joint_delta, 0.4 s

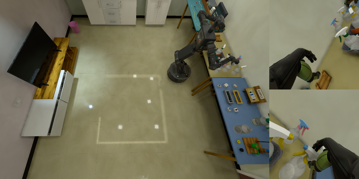R joints 28 42 -23 105 26 -59 19, 586 -281 959, 36 -7 -93, 92 19 34, 42, tips 15 18 124, 24 75 126, 6 76 125, -10 40 66, -21 39 60. L joints 97 99 -98 135 57 -38 23, 421 333 1062, 40 6 -92, -84 43 -33, 41, tips 15 -18 124, 24 -75 125, 6 -75 125, -10 -40 66, -21 -39 60. Torso joints 459. Base. Camera -1014 -1508 2482, -1 38 -93, 100 7 2

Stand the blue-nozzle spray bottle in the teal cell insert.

R498499500499498502500490t500506500i500495500m500495500 L500500500500500500500501t500500500i500500500m500500500r500500500l500500500
